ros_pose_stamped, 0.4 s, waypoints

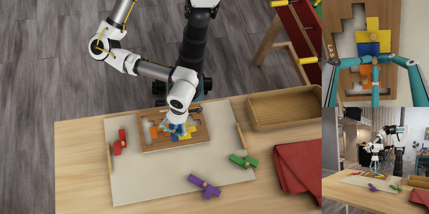R 478 -118 57, 0 -1 -100, 92 -39 1, 15, tips 0 -15 199, 10 6 199, -12 7 199. Base. Camera 960 -214 1199, -46 3 -89, 1 100 3
pose: {position: {x: 0.4781, y: -0.1185, z: 0.0571}, orientation: {x: 0.833, y: 0.554, z: 0.000, w: 0.003}}
gripper: {position: 0.0145}
thumb: {thumb_x: 0.0000, thumb_y: -0.0146, thumb_z: 0.1990}
index: {index_x: 0.0102, index_y: 0.0062, index_z: 0.1991}
middle: {middle_x: -0.0125, middle_y: 0.0074, middle_z: 0.1992}
base: {forward: 0.0000, left: 0.0000, turn_left: 0.000}

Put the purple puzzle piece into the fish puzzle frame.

pose: {position: {x: 0.6167, y: -0.0466, z: 0.0764}, orientation: {x: 0.926, y: 0.376, z: 0.022, w: 0.006}}
gripper: {position: 0.0319}
thumb: {thumb_x: 0.0000, thumb_y: -0.0225, thumb_z: 0.1991}
index: {index_x: 0.0187, index_y: 0.0110, index_z: 0.1993}
middle: {middle_x: -0.0190, middle_y: 0.0111, middle_z: 0.1994}
base: {forward: 0.0001, left: 0.0002, turn_left: 0.000}
